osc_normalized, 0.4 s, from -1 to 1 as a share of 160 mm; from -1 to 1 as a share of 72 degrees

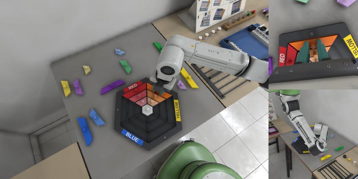R 582 -107 32, 0 0 -100, -97 -25 0, 25. Base. Head -45 66. Camera 484 153 607, 29 -29 -91, -71 -71 0

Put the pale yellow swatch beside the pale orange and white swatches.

[0.006, 0.004, 0.082, 0.000, 0.000, 0.000, 0.48, 0.000, 0.000, 0.000, 0.000, 0.000]
